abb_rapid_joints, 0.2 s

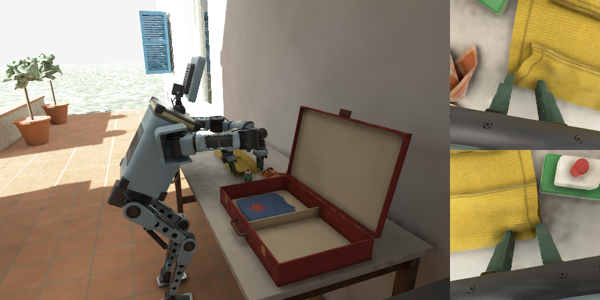R joints 126 25 -107 126 70 -79 104, 416 -71 824, 27 0 -96, 0 -100 0, 32. L joints 117 -9 -95 49 90 -84 -123, 588 -72 824, 1 0 -100, 1 100 0, 32. Torso joints 354. Base. Camera -116 -1568 1480, 29 90 -31, 95 -32 -3
T_ROB_R: MoveAbsJ [125.8,25.5,-106.7,126.1,69.5,-78.7,103.8], vmax, fine, tool0;
T_ROB_R: g_MoveTo 32.4;
T_ROB_L: MoveAbsJ [117.2,-9.0,-94.9,48.6,89.8,-83.9,-122.9], vmax, fine, tool0;
T_ROB_L: g_MoveTo 32.2;
Set_torso [353.9];
Set_base [0.0,0.0,0.0];

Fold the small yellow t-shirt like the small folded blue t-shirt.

T_ROB_R: MoveAbsJ [125.7,25.4,-106.7,126.0,69.4,-78.7,103.9], vmax, fine, tool0;
T_ROB_L: MoveAbsJ [117.1,-8.9,-94.9,48.8,89.7,-83.9,-122.8], vmax, fine, tool0;
